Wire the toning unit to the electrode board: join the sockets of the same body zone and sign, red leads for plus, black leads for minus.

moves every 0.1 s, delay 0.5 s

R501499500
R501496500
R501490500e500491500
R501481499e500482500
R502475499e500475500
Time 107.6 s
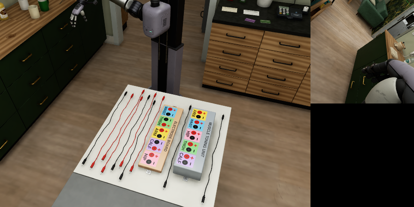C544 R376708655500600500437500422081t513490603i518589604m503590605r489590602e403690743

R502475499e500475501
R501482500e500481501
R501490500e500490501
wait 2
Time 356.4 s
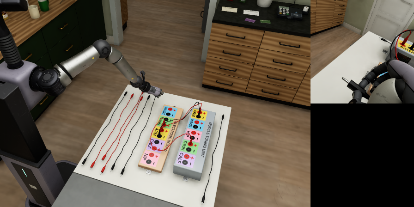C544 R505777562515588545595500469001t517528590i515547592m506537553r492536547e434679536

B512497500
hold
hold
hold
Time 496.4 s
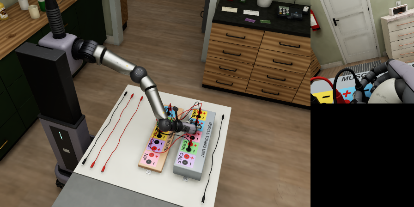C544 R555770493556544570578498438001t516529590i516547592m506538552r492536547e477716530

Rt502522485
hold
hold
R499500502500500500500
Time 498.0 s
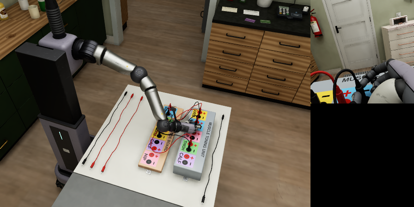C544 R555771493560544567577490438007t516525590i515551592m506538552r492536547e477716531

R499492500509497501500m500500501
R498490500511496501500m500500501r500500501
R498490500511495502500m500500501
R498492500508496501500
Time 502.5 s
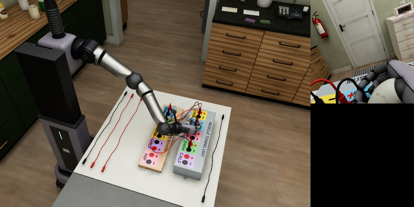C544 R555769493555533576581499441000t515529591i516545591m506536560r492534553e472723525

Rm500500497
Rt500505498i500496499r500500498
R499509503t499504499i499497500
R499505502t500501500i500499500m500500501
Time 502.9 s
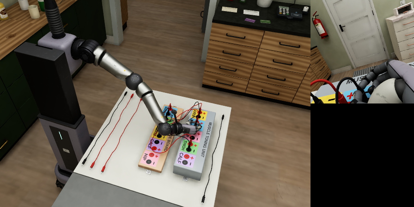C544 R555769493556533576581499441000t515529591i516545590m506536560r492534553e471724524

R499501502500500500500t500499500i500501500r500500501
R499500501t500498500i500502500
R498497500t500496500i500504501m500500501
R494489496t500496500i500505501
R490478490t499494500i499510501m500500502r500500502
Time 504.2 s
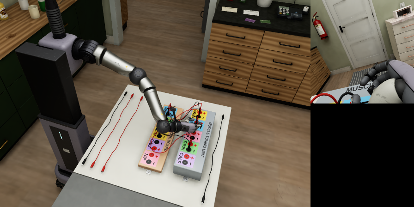C544 R553760490555535576581498441010t515523591i515555592m506536561r492534554e476713527

R448500484480496510500
R448502483479496510500
R449503482479496510500
R450503482479496510500
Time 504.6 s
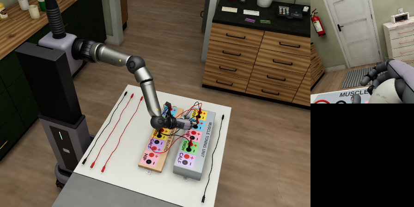C544 R544751483554545572581496442010t515523591i515555591m506536562r492534555e474690517

R451503483478497511500
R453502484478497511500
R454502484478497511500
R455503485478496511500
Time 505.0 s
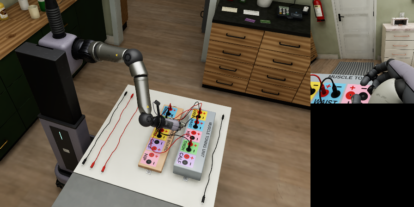C544 R527751477545564562584493446010t515523591i515555591m506536562r492534555e472680516

R455503484478496510500
R456504485478497510500
R456505485478497510500
R456507485478497511500
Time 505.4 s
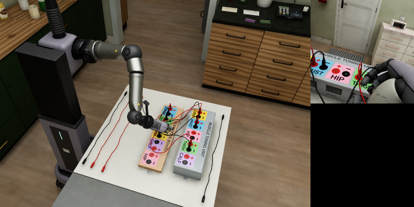C544 R511753470535582545587490451010t515523591i515555591m506536562r492534555e471675518

R456508485478497511500
R456510485478497511500e506512504
R456512485478497511500e507518503
R456514485478497510500
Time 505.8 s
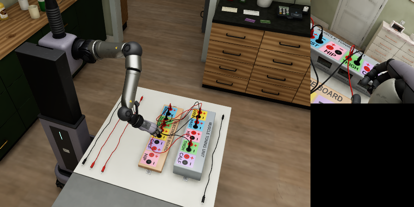C544 R496755464523594525590489457010t515523591i515555591m506536562r492534555e471673520

R455516485478497510500
R454517484478497510500
R453518484478497511500
R452519484479497511500
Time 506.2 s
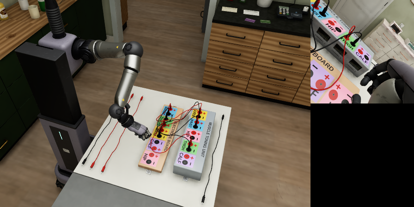C544 R482758458511599501592490463010t515523591i515555591m506536562r492534555e473674521

R450521483479497510500
R449522482479497510500e493586505
R448523481480496509500e483585503
R450525482482497508500
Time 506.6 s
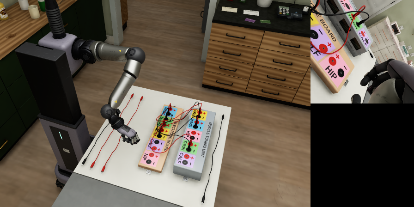C544 R467763452500597477594492468010t515523591i515555591m506536562r492534555e475683521

R454527485485498507500
R465528489489499505500
R478527494
R489522498
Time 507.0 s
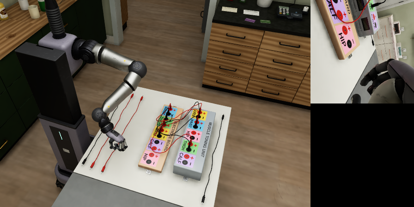C544 R451769445491589455596496473010t515523591i515555591m506536562r492534555e476706522

hold
R498505501499500500500
hold
hold
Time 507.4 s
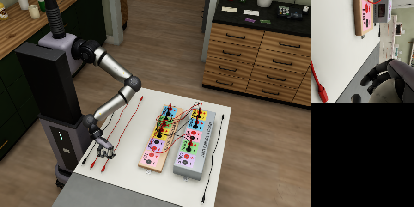C544 R437778439485579440597500476010t515523591i515555591m506536562r492534555e468727522

hold
hold
hold
R500500501
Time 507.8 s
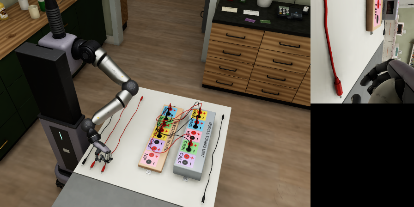C544 R434783438485577438597500476010t515523591i515555591m506536562r492534555e465732522

R501500501
hold
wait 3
R499507498
R498515495
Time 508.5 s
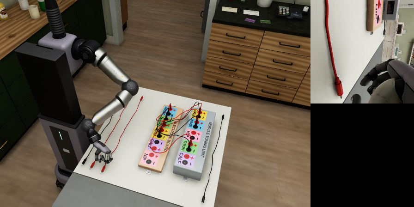C544 R434784438485577438597500476010t515523591i515555591m506536562r492534555e465732522

R498521494
R498521495
R499518497
R499514499
R499511500
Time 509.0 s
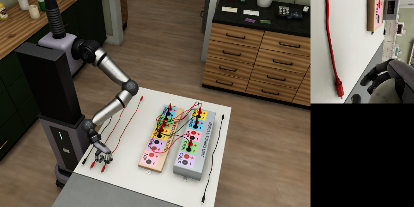C544 R434785438485577438597500476010t515523591i515555591m506536562r492534555e465732522

R500508501500499500500
hold
hold
hold
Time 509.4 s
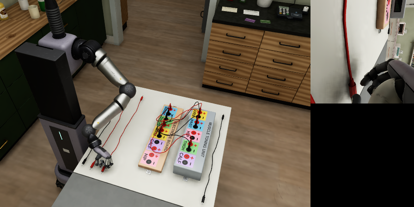C544 R434791436485577438597500476010t515523591i515555591m506536562r492534555e461736522

Rt500504500i500496501
Rt500505500
Ri501495500
Ri501495500
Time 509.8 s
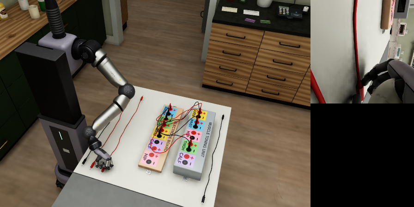C544 R434794436485577438597500477009t514523591i515555591m506536562r492534555e460738522

Ri501495500
Rt500497500i500499500
Rt501507495i501491494m500500499r500500499
Rt503517489i504483488m500500497r500500497
Rt504523484i505479483
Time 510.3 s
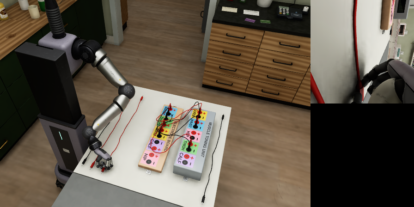C544 R434794436485577438597500477004t514527591i515552592m506536562r492534555e460738522

Ri505480484m500500497
Rt504524484i506478483m500500497r500500498
R499500501r500500498
Rm500500497r500500498
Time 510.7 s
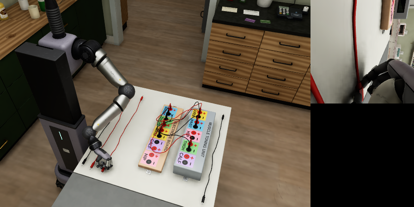C544 R434794436485577438597500477002t514527590i515548591m506536562r492534555e460738522

hold
Rt504524483m500500497r500500498
R499496501
R499490501
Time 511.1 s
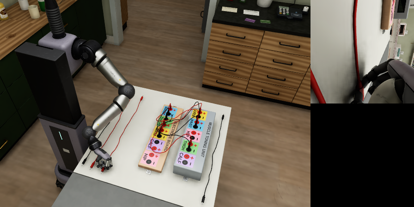C544 R434794436485577438597500477001t514528590i515549591m506536558r492534552e460738522

R501479502t504524482m500501499r500501498e509488498
R503468505t503521485i505480485e515481499
R507459512t501517489i503484489m500501498r500501498e522472502
R512454520t500513492i502488492r500501498e528462505
R516452526t500512493i502489493m500501499
